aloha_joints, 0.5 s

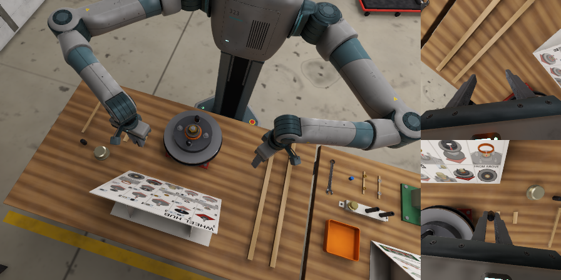R joints 87 51 -92 108 -94 86 -114, 582 -287 154, 1 -1 -100, -14 -99 0, 18. L joints 87 45 -90 122 87 -90 131, 507 198 179, 0 0 -100, 80 -60 0, 80. Torso joints 804. Base. Camera 868 35 1044, -39 -6 -92, -28 96 6
[1.522, 0.787, -1.567, 2.135, 1.522, -1.563, 2.279, 0.62, 1.512, 0.885, -1.610, 1.886, -1.649, 1.499, -1.995, 0.14, 0.804, 0.000, 0.000, 0.000]

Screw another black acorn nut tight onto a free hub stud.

[1.522, 0.787, -1.567, 2.135, 1.522, -1.563, 2.279, 0.62, 1.585, 0.769, -1.585, 2.184, -1.571, 1.561, -2.529, 0.00, 0.803, 0.000, 0.000, -0.001]
